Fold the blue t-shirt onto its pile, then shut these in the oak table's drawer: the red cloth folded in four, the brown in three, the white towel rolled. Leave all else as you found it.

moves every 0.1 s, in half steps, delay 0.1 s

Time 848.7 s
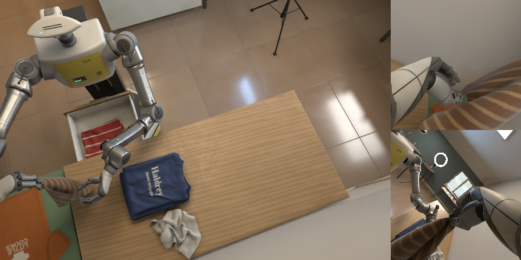C570 R355767293554584510567450555000t517540635i524552635m507553636r488551631e287788334 L376820289406508467467500594029t515472634i525427635m507426636r488426631e443860402

Rt503526490 L478496497500498500500e481496490
Rt503526490 L480498498500498500500e477500491
Rt503526490 L480498498500496500500e475500493
Rt503526490 L480498498e475500493
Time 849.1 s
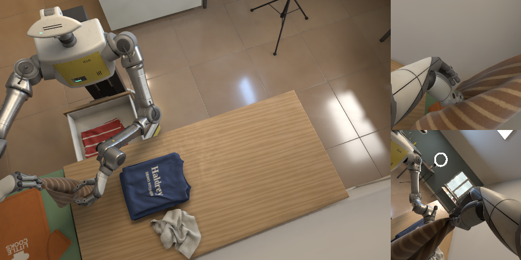C570 R355767293554584510567450555000t517540635i524552635m507553636r488551631e287788334 L371820287406507465465500594029t515472634i525427635m507426636r488426631e439860400

Rt503526490
Rt503526490 L498498502
Rt503526490
Rt503526490
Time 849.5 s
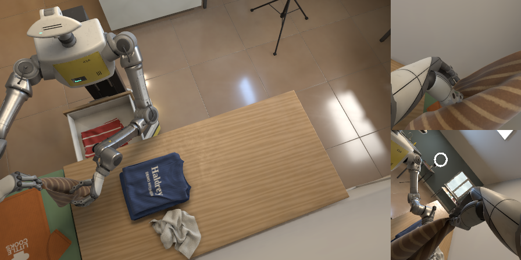C570 R355767293554583510567450555000t517540635i524552635m507553636r488551631e287788334 L368820286407507464464500593029t515472634i525427635m507426636r488426631e436861400

Rt503526490
Rt503526490
Rt503526490
Rt503526490 L503498504
